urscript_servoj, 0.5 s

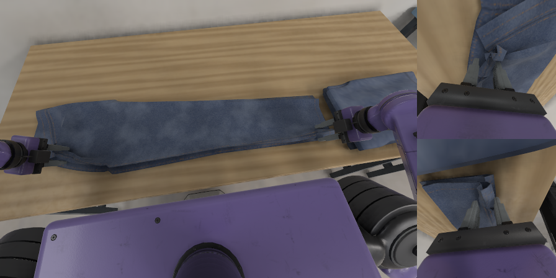R joints 128 137 59 137 -63 -113 -48, 303 -425 833, 25 20 -95, -97 0 -26, 34. L joints 142 133 48 135 -73 -116 -57, 350 426 833, 30 -10 -95, 91 -26 32, 33. Torso joints 654. Base. Head -9 66. Camera 109 -9 1346, 40 -6 -91, -15 -99 0
servoj([2.2417, 2.3884, 1.0371, 2.3940, -1.1057, -1.9688, -0.8379]) # right
rq_move(163) # right
servoj([2.4767, 2.3222, 0.8312, 2.3523, -1.2719, -2.0214, -0.9905]) # left
rq_move(164) # left
set_torso([0.654])
set_base([0.000, 0.000, 0.0000])
set_head([-0.1500, 1.1501])

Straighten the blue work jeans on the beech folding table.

servoj([2.1333, 2.3296, 1.1255, 2.3961, -0.9737, -2.0512, -0.7433]) # right
rq_move(143) # right
servoj([2.3784, 2.2890, 0.9386, 2.3472, -1.1285, -2.1106, -0.9394]) # left
rq_move(156) # left
set_base([0.000, 0.000, -0.0001])
